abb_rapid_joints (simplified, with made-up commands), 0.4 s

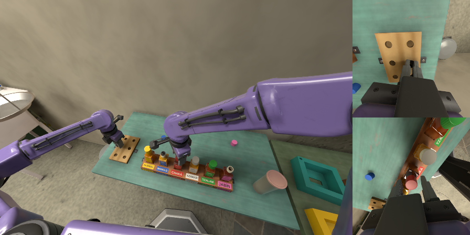R joints 154 -6 45 113 -6 -53 131, 361 18 880, 0 0 -100, -86 -50 0, 50. L joints 83 77 87 113 -66 -97 -135, 447 353 782, 0 0 -100, 35 94 0, 10. Torso joints 644. Base. Head 5 46. Camera 131 8 1361, 69 6 -72, 9 -100 0
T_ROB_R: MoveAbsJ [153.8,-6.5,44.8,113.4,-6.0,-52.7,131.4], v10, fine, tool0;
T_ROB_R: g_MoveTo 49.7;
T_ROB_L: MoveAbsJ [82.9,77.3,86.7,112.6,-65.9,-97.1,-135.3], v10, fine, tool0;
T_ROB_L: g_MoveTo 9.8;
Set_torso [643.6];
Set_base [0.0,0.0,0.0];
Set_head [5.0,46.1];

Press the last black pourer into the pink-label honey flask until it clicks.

T_ROB_R: MoveAbsJ [154.5,1.0,45.4,113.6,-8.1,-59.7,125.2], v100, fine, tool0;
T_ROB_L: MoveAbsJ [88.4,74.3,87.6,116.3,-59.2,-104.7,-125.7], v150, fine, tool0;
T_ROB_L: g_MoveTo 5.9;
Set_base [-0.1,0.0,0.0];
Set_head [5.1,46.0];
